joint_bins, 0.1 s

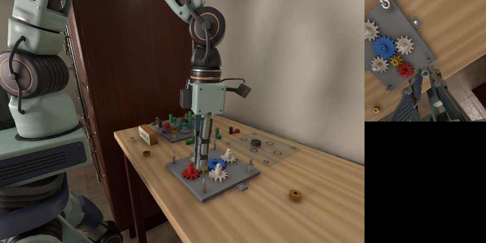R joints 37 22 -8 119 3 42 -22, 314 -275 102, -5 3 -100, -42 -91 -1, 17. Torso joints 396. Base. Camera 61 -583 332, 52 79 -32, 82 -56 -4

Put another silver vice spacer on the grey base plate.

127 131 127 127 128 127 130 17 128 128 128 128
